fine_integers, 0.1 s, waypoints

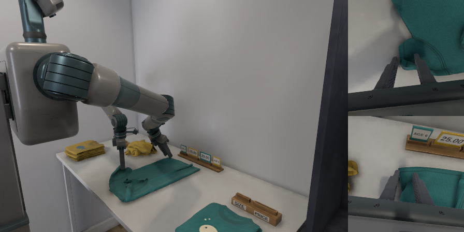R 718 150 38, 50 0 -87, 0 -100 0, 35. L 439 218 35, 0 0 -100, -45 -89 0, 44. Base. Camera -114 -859 582, 64 73 -22, 75 -66 -2
71770,15044,3775,30317,79,8131,3482,43868,21846,3487,-30534,7268,59,4384,0,0,0

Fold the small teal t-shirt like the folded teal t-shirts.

71766,14988,2430,30330,82,8180,3482,43639,21682,1984,-30548,7218,-12,4384,22,13,1
